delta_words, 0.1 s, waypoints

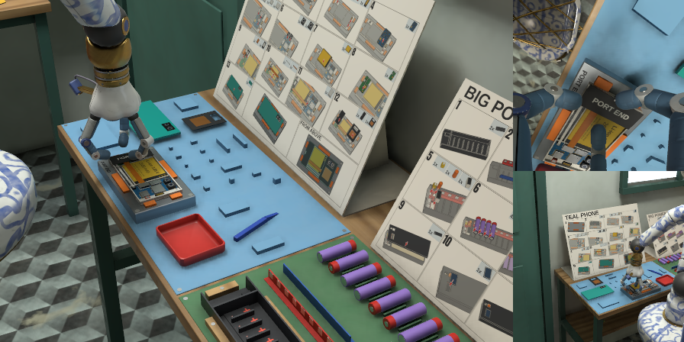R -250 675 1127, 0 100 0, 87 0 49, 41, tips 0 -28 133, 25 14 133, -24 14 133. Base. Camera 717, 0 53 85, 100 0 0

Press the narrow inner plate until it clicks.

R right 11 down 5 away 5 cw 2 close 26t500513500i488493500m512493500 B500500500
